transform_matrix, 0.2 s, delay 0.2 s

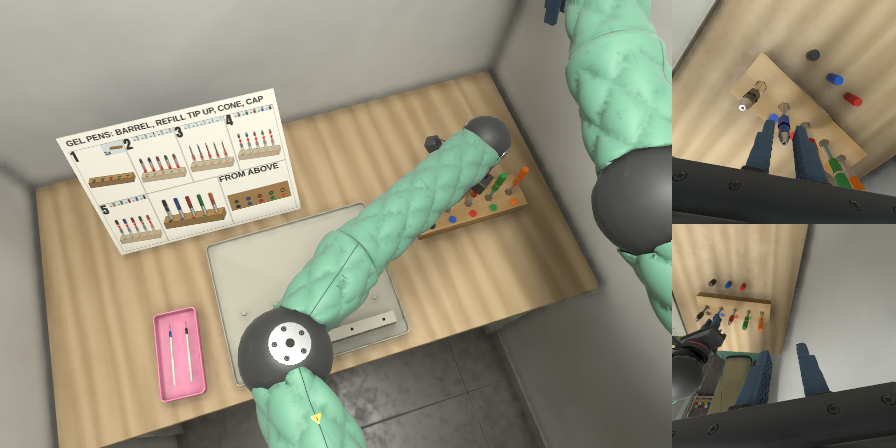R 992 -385 413, -30 -8 -95, 28 -96 -1, 30. L 849 -186 123, 0 0 -100, 42 -91 0, 22. Base. Camera 534 220 1068, 34 -14 -93, -38 -92 0
right matrix: 0.913 0.279 -0.297 0.992 0.267 -0.960 -0.081 -0.385 -0.308 -0.005 -0.951 0.413; gripper: 0.030
left matrix: 0.908 0.419 0.002 0.849 0.419 -0.908 0.002 -0.186 0.003 -0.001 -1.000 0.123; gripper: 0.022
base: 0.000 0.000 0.000

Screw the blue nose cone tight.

right matrix: 0.913 0.279 -0.297 0.994 0.267 -0.960 -0.081 -0.385 -0.308 -0.005 -0.951 0.413
left matrix: 0.429 0.903 0.004 0.849 0.903 -0.429 0.002 -0.185 0.004 0.003 -1.000 0.124; gripper: 0.008
